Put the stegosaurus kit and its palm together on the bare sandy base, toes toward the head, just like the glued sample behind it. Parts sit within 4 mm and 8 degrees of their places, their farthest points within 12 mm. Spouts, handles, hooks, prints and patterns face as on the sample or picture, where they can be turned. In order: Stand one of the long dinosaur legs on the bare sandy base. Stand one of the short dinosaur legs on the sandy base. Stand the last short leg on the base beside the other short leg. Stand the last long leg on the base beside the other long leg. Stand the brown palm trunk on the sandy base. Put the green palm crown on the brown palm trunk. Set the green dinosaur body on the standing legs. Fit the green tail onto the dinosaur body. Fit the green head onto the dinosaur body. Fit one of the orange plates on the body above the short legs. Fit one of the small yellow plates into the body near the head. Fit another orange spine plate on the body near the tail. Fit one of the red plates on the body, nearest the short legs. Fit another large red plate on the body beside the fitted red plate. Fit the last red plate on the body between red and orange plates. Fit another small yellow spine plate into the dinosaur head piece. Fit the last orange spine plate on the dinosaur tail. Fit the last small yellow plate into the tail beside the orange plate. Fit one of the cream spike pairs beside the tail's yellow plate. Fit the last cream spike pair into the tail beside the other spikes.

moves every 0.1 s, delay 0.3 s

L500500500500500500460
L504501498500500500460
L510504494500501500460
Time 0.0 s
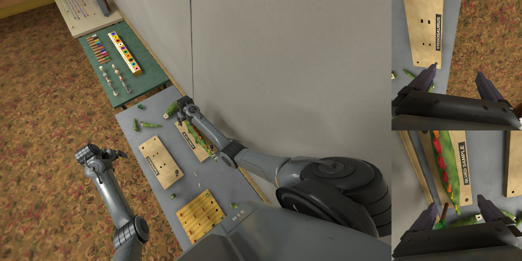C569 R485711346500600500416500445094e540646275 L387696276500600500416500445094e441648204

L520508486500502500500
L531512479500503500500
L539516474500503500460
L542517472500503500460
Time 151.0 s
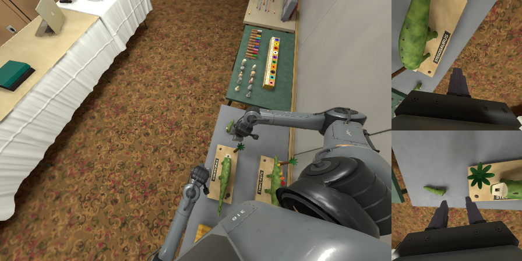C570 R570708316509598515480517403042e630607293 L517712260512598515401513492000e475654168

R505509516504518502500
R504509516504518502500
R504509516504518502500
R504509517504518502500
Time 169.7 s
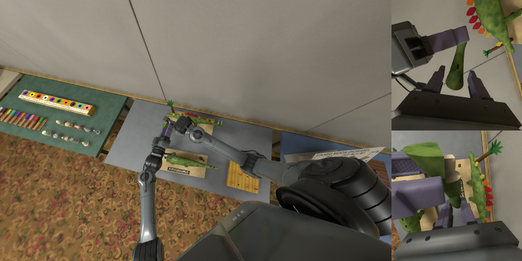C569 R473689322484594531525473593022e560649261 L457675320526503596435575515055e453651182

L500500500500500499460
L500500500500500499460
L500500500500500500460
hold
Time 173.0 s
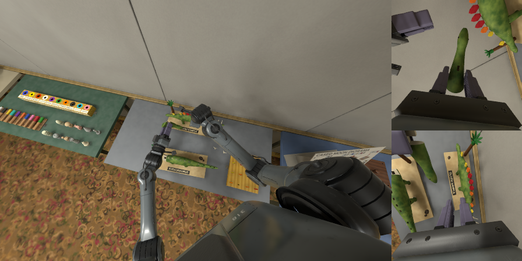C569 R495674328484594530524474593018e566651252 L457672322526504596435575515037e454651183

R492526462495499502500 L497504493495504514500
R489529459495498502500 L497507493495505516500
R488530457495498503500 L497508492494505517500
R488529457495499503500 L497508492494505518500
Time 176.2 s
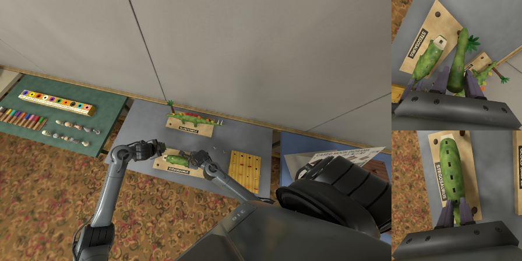C569 R486716274471595506520500598018e568647212 L445694292513595529470476592037e414631201

L495507490491515506500e493478523
L496508491492514506500e497481521
L497512492493513505500e500486518
L497517494494510504500e503490515
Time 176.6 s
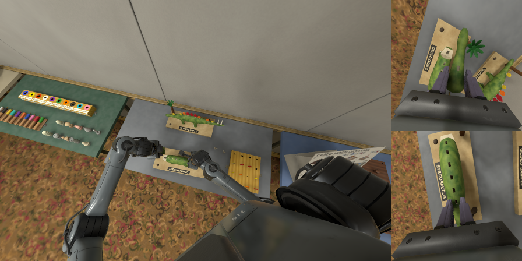C569 R486716274471595506520500598018e568647212 L443696287509599513495487599037e410623210

L498524495496507503500e504494512
L499530498498504502500e507500507
L499532499e510506503
L500530499
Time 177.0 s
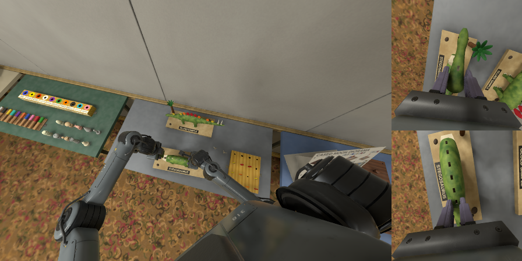C569 R486716274471595506520500598018e568647212 L441702284502600501515498599037e410617218

L500524500
L500515501
L501508500
hold
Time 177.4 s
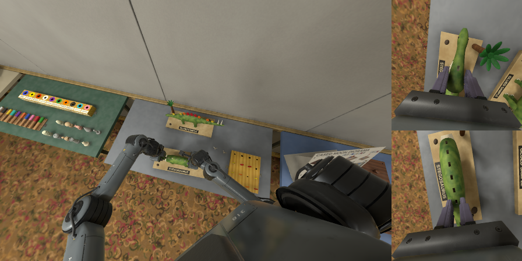C569 R486716274471595506520500598018e568647212 L440716283500600499518501598037e414618221

L500501500
hold
hold
hold
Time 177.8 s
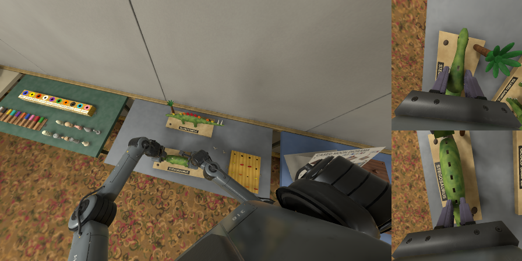C569 R486716274471595506520500598018e568647212 L441720283500600499518500598037e416620221

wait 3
R500503500 L498501501500501500500
R501506500 L497503501500502500500
R501506500 L498505501
R501504499 L500508500
R501505499 L501508500
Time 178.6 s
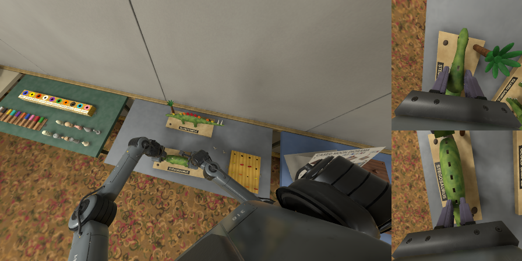C569 R486716274471595506520500598018e568647211 L440721283500600500519500598037e416620221

L500507500
R501505499 L500504500
hold
R501506499
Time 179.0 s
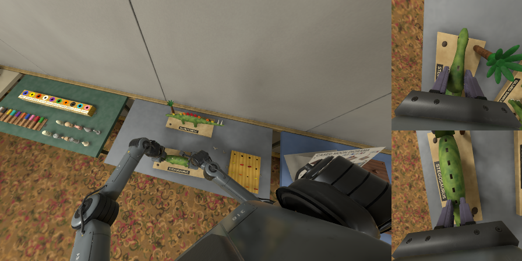C569 R486718274471595506520500598018e567647211 L440724284500600499520500598037e418621222

hold
L499500500
hold
hold
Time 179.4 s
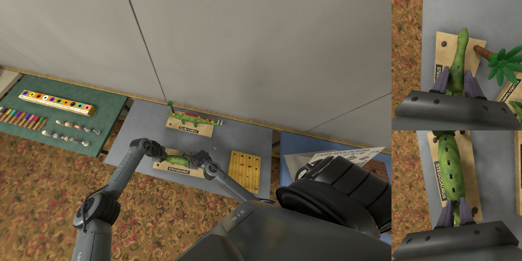C569 R486718274471595506520500598018e567647211 L440725284500600500520500598037e418621222

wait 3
L500500499
L500501500
L501503500
L500504499
L500505499
L500505498
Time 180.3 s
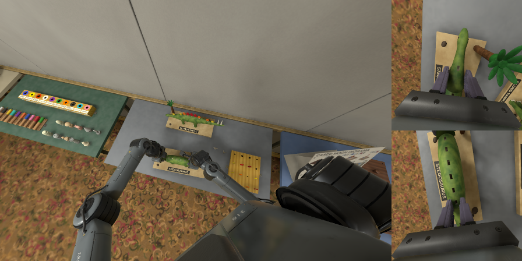C569 R486718274470595506520500598018e567647211 L440725284500600500520500598037e419621222

L500505498500501501500
R502506499 L500506498
hold
hold
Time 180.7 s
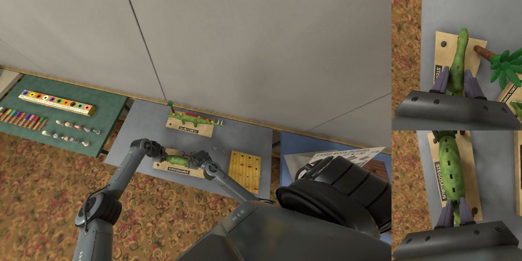C569 R486717274470595506520500598018e567647211 L440726284501600500520500598037e419621222

hold
L500506497
R502506499500500499500 L500508497
L500509497
L500508497
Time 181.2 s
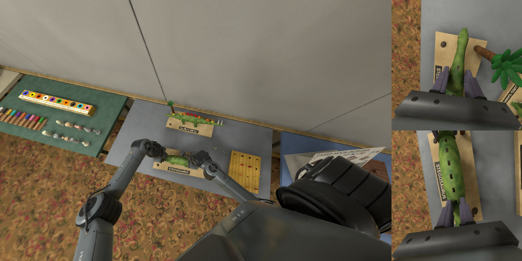C569 R486718274470595506520500598018e567647210 L440727284500600500521500598037e420622222

hold
hold
hold
L500504498
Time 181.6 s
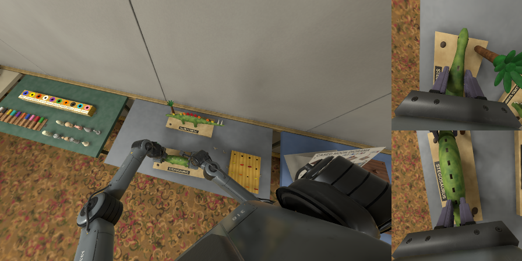C569 R486718274471595506520500598018e567647211 L440728283500600500521500598037e420622222

L500502499500500500510
L500501500500500500507
L500500500
hold
L501498501
L501490500
L501483500
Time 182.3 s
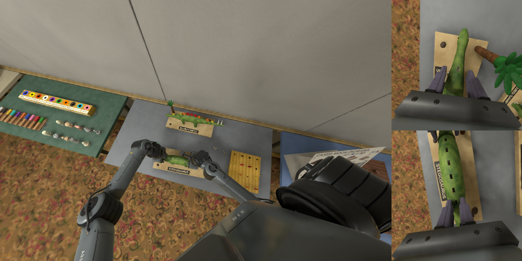C569 R486718274471595506520500598018e567647211 L440728283500600500521500598047e420622222

L499483500
L499486500
L500492499
hold
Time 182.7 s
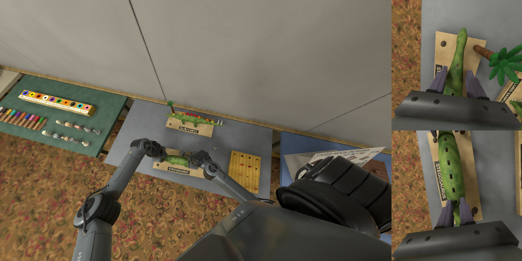C569 R486718274471595506520500598018e567647211 L440724284500600500521500598044e418621221

hold
L500500500500500500460
L500500500500500500460
L500500500500500500460
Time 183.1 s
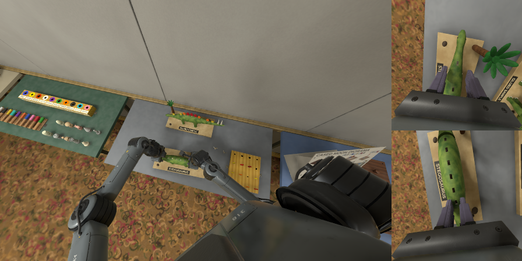C569 R486718274471595506520500598018e567647211 L440720284500600500521500598044e416620221

hold
hold
L500500499500500500464
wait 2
L501501500
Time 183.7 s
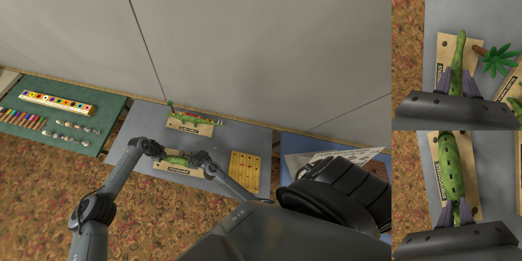C569 R486718274471595506520500598018e567647211 L440720284500600500521500598022e416620221

hold
hold
hold
hold
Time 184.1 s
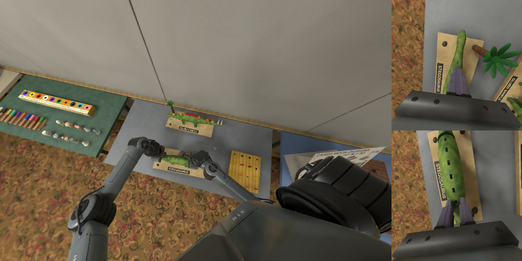C569 R486718274471595506520500598018e567647211 L440720284500600500521500598000e416620221

hold
L500502500
L500504500
L500505498
L500505497
L501506497
L501508497
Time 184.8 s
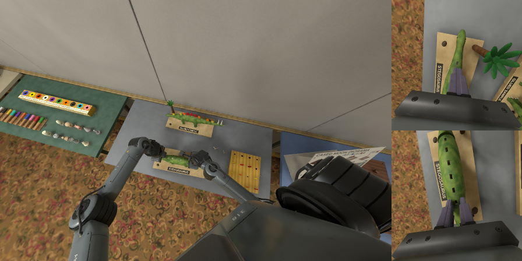C569 R486718274471595506520500598018e567647211 L440721284500600500521500598000e417620221

L501511496
L501512495
L501510495
hold
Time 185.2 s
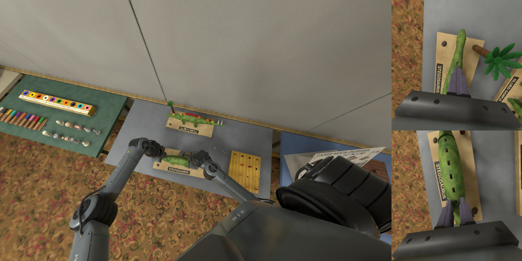C569 R486718274471595506520500598018e567647211 L440722284500600500521500598000e417621221

hold
L501511494
L501512493
hold
hold
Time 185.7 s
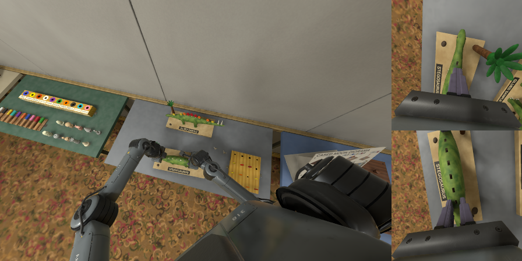C569 R486718274471595505519500598019e567647211 L440723284501600501521499598000e417621220

R501504499 L501508495
R501502500 L500505497
R500501500500500500500 L500502499500500500500
R500498500 L500499500
R500494500 L500496500
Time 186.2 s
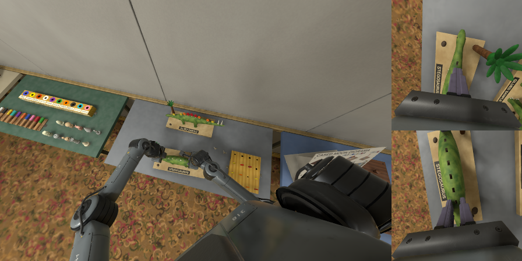C569 R486718274471596505520500598018e567647211 L440723284501600500521499598000e417621220

R500489500 L500492500
R500481501 L498487500500500501500
R500475500 L496483497
R500478500 L492484491
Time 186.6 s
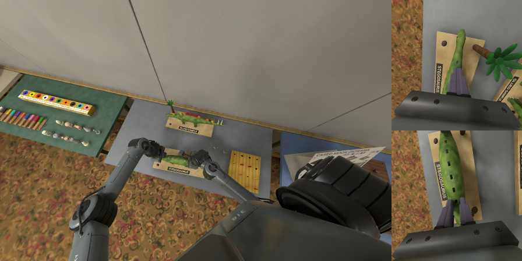C569 R486715274471596505520501598018e567647211 L440722284501600501521499598000e416620221

R500486500 L485488483499500501500
R500493499 L477492474
R500498500 L472495468
L469497463
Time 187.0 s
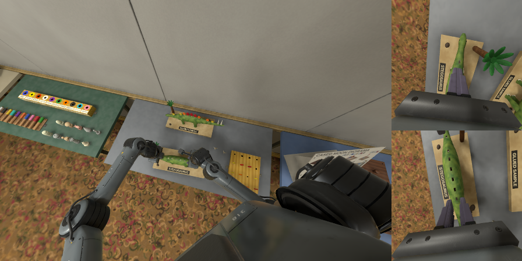C569 R486706274471596505519500598018e570647213 L437715281500600501521499598000e412619218

L469496463
L469494464
L469493465
L469493465
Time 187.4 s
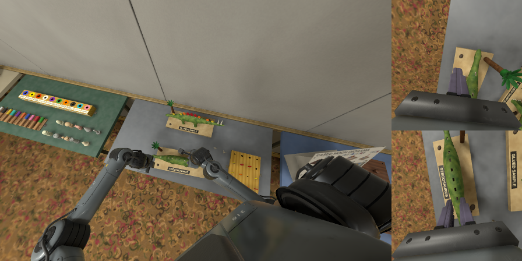C569 R486705274471596505519500598018e571647213 L425713266499600500521500598000e401617205

L470492465
L470491465
L469492465
L470492466
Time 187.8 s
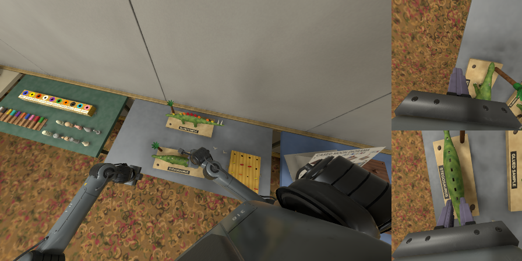C569 R486705274471596505519501598018e571647213 L411709251500600500521500598000e391612188

L471492467
L476493472
L481495478
L487497485e496488487
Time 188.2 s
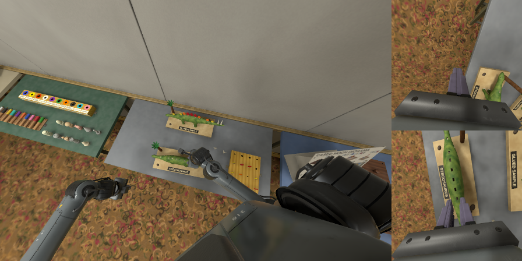C569 R486705274471596505519501598018e571647213 L397705236500600500521500598000e385605172

L492498491
L496499497
L499500499
hold
